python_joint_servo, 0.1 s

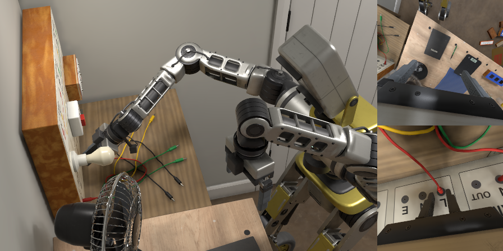R joints 101 57 -119 81 53 -40 67, 638 -429 94, 72 -23 -66, 30 95 0, 28. L joints 151 12 -131 48 -33 115 -153, 437 162 472, 0 0 -100, 0 100 0, 110. Torso joints 359. Base. Camera 870 705 1367, -33 -61 -72, -87 50 -2
right.servo_j([1.766, 0.995, -2.074, 1.415, 0.920, -0.702, 1.166])
right.gripper.move(0.028)
left.servo_j([2.628, 0.206, -2.290, 0.843, -0.568, 2.010, -2.666])
left.gripper.move(0.110)
torso.move(0.359)
base.move(0.000, 0.000, 0.000)

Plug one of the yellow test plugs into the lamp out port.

right.servo_j([1.828, 1.005, -2.113, 1.499, 0.869, -0.819, 1.307])
left.servo_j([2.626, 0.201, -2.290, 0.827, -0.569, 2.019, -2.670])
torso.move(0.357)
